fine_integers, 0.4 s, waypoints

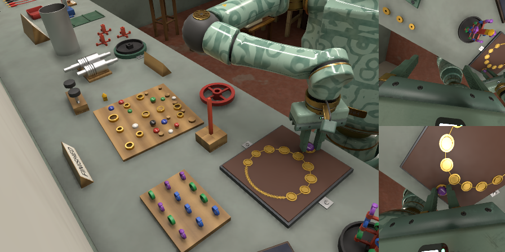R 365 -55 893, 0 0 -100, 64 -77 0, 23. L 457 242 1087, 0 0 -100, 0 -100 0, 110. Base. Camera 944 49 1450, -58 -47 -66, -57 82 -8
36533,-5477,89293,29537,10626,18,2270,45734,24234,108662,31415,12,-29,11000,0,0,0

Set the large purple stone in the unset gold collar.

36582,-5467,89248,29525,10628,18,3770,45722,24220,108673,31417,12,-20,11000,-2,0,0
